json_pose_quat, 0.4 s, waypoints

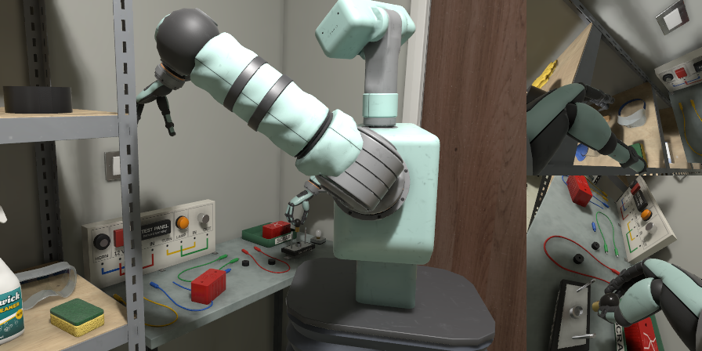R 235 -614 120, 0 0 -100, 91 41 0, 17, tips 12 24 104, 18 53 105, 3 54 105. L 488 -22 479, 0 0 -100, -100 0 0, 81, tips 13 10 103, 18 -89 104, 3 -90 105. Base. Camera 36 862 564, 21 -96 -18, -98 -22 2
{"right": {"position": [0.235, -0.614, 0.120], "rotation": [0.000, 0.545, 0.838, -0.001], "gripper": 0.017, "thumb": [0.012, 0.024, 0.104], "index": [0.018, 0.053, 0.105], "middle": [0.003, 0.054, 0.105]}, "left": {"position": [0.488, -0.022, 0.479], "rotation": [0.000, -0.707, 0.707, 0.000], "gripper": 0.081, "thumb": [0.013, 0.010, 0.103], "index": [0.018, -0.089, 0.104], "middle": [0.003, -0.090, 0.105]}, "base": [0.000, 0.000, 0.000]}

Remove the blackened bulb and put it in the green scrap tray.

{"right": {"position": [0.270, -0.633, 0.147], "rotation": [0.001, 0.626, 0.780, -0.001], "gripper": 0.002, "thumb": [0.012, 0.036, 0.101], "index": [0.018, 0.046, 0.103], "middle": [0.003, 0.048, 0.103]}}
